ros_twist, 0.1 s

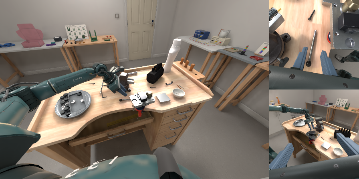R 399 -322 646, 28 92 -27, 95 -22 24, 110. L 535 196 353, 23 -49 -84, -90 -43 0, 34. Base. Head 14 41. Camera 111 21 776, 73 19 -66, 25 -97 0

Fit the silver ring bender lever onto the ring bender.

right_twist: {linear: {x: 0.000, y: 0.000, z: 0.000}, angular: {x: 0.00, y: 0.00, z: 0.00}}
right_gripper: {position: 0.110}
left_twist: {linear: {x: 0.013, y: -0.009, z: -0.009}, angular: {x: 0.05, y: 0.02, z: -0.04}}
left_gripper: {position: 0.034}
cmd_vel: {linear: {x: 0.000, y: 0.000}, angular: {z: 0.00}}
head: {pan: 0.00, tilt: 0.00}
